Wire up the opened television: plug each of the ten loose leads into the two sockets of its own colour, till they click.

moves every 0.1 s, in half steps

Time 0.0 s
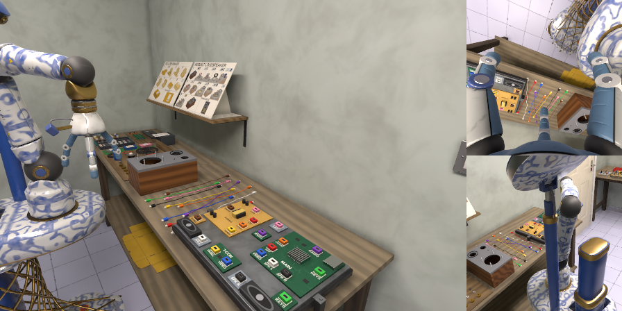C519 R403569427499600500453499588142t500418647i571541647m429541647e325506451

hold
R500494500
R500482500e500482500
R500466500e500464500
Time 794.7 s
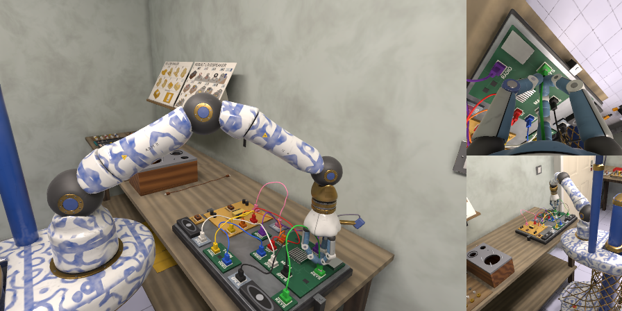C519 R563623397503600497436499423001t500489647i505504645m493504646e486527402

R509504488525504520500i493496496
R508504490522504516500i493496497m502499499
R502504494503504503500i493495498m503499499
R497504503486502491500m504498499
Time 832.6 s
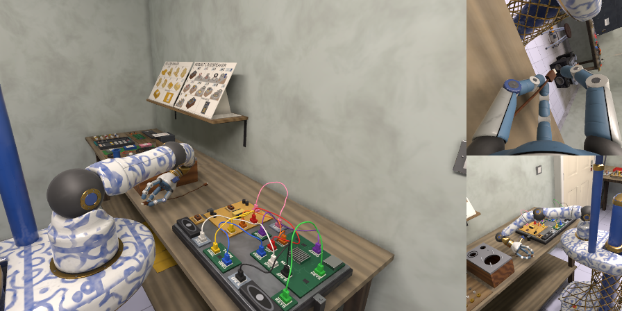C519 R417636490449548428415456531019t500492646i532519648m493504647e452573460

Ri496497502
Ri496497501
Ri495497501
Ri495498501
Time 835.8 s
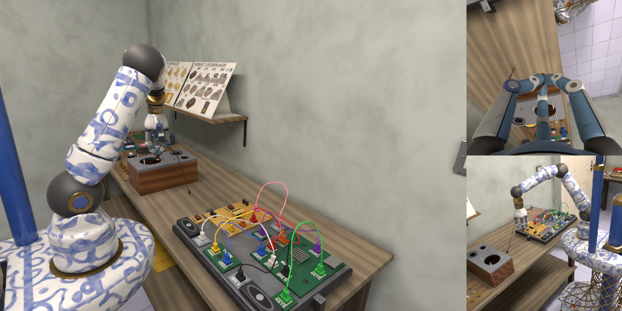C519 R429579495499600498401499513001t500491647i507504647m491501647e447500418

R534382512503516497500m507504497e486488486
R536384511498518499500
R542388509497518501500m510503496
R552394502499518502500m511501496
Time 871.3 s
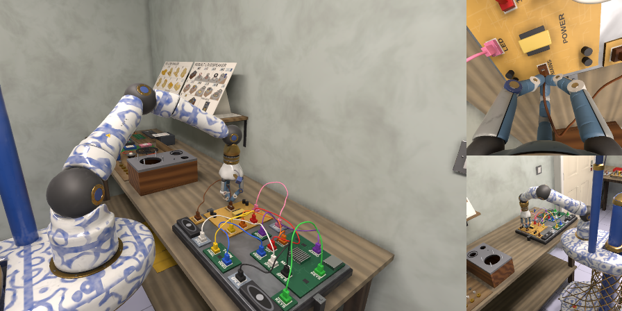C519 R501622479500600501402499520001t500492647i507506646m494505646e431526454

Rt500509494m505490496
Rm506488495
hold
hold
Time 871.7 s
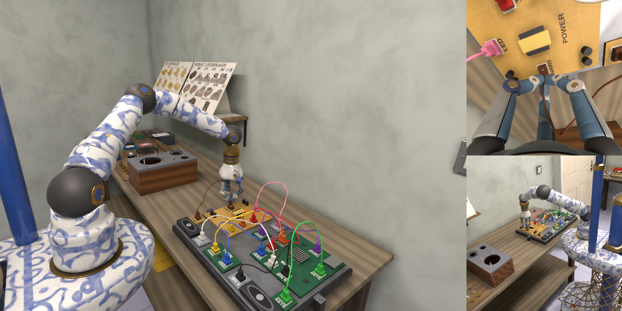C519 R501622479499600501402499521000t500491646i507505646m494504646e431526454

R501504496t500501500m501499499
R501506496499496502500t500502500m502499498
Rm503499498
R501508498t500503500m504498498
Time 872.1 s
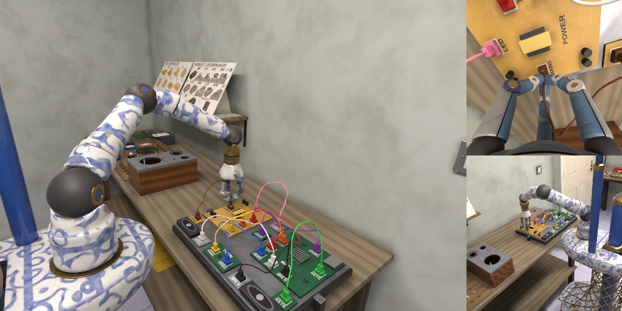C519 R501622478499600501402499519001t500491647i507505646m493504646e432526454

R501510498m505497497
R501512498t500504499m506495497
Rm507494497
Rt500504497m508493496
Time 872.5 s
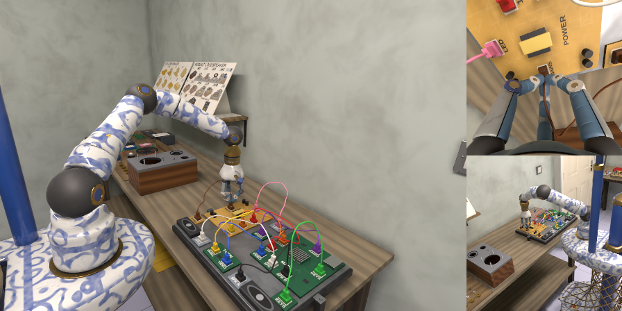C519 R501623478499600501402499519001t500492647i507505647m494504646e432526454

Rm509492496
hold
Rt500501500m500500499
hold
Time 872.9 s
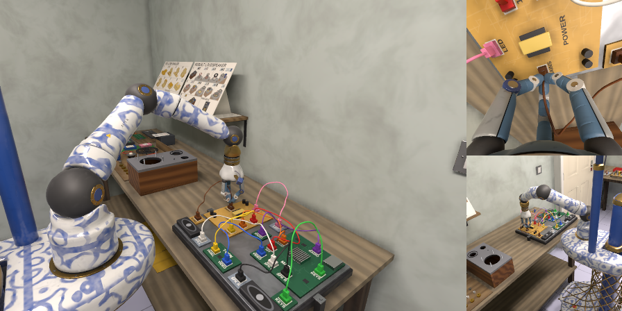C519 R501623478499600501402499519000t500491647i509503646m496502645e432526454

R500510500m497503500
R499514502t500502499m497503501
R497520503t500503499m497503502
R497524501t500504498m497502503
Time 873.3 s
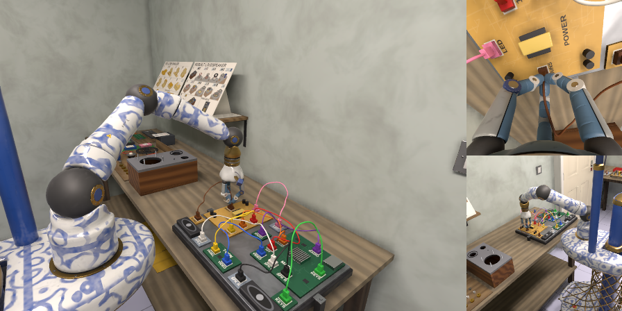C519 R501624478499600501402499519000t500492647i509504646m495504644e432527455

R498524499m498500503
R498524499m500498503
hold
hold
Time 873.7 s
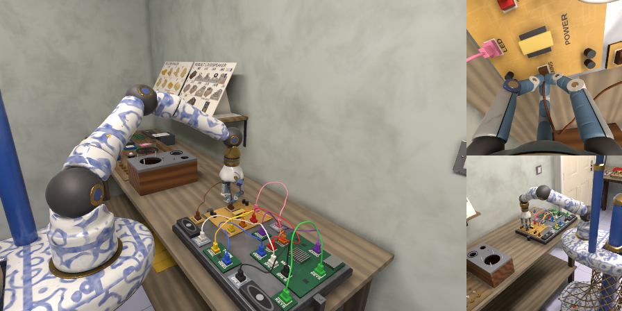C519 R501624479499600501402499519000t500492646i509503646m496503644e432527455

hold
hold
hold
R496526499
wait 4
R498518499t500501500m497501502
R498510499m496501502
R498502499t500502500m494502503
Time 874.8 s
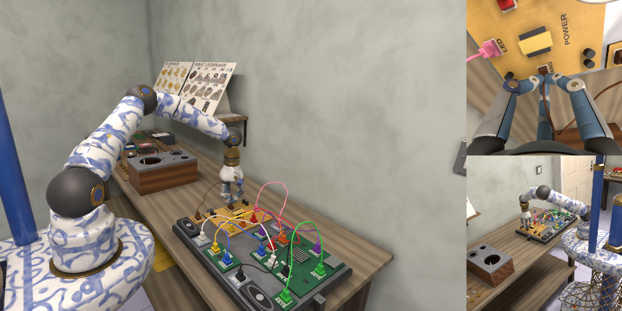C519 R501624478499600501402499519000t500491647i509503646m496503645e432527455

R498496499t500503500m493502503
R501496498t500504500m493502503
Rt500503499m498500501
Rt500502498m503499499
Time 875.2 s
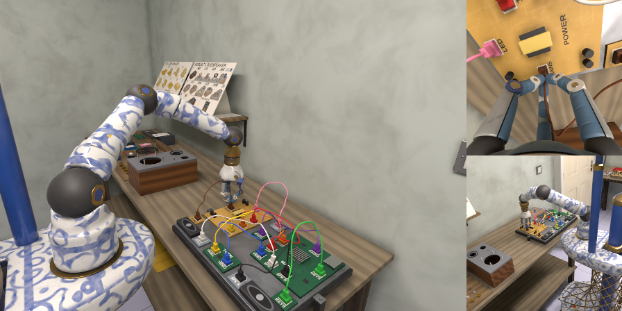C519 R501623478499600501402499519003t500492648i509505647m489505648e432527454

Rt500500498m505498498
Rt500495499i505503500m496504500
Rt500494499i505503500m496503500
Rt500494499
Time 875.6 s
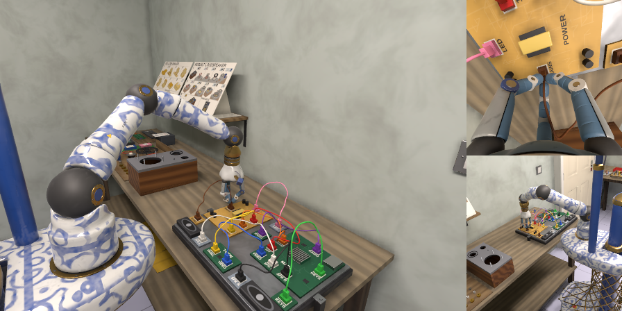C519 R501623478499600501402499519008t500488646i511506647m489506647e432526454

Rt500494499i505503500m495503500
Rt500493499i505503500
Rt500492500m495503500
Rt500490500i505503499m495503499
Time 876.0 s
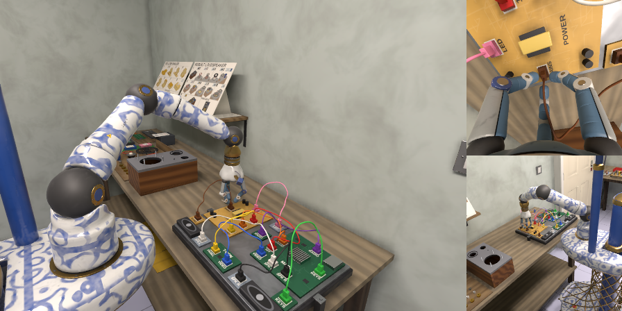C519 R501623478499600501402499519022t500480645i517509647m485509647e432526454

Rt500489501i505503499m495503499
Rt500488501i505503499m495503499
Rt500488501i507504501m494504501
Rt500491501i507504501m493504501
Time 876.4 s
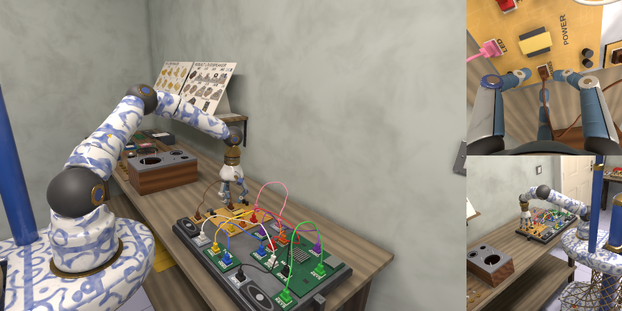C519 R501623478499600501402499519040t500466646i522513646m479512646e432526454

Rt500495500m493504501
hold
R500496500
R500480500
